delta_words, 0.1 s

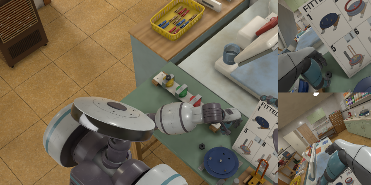R 428 1161 800, -27 47 84, 96 2 29, 119, tips 21 -14 152, 30 130 154, 6 130 155. L 325 1694 979, 0 100 0, -79 0 -62, 46, tips 22 -25 153, 34 -91 155, 9 -91 154. Camera 2547, -5 81 58, 100 6 0

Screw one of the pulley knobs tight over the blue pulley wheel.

R right 0t500500500 L down 6 away 1 close 4t500497500i500504500m500503500
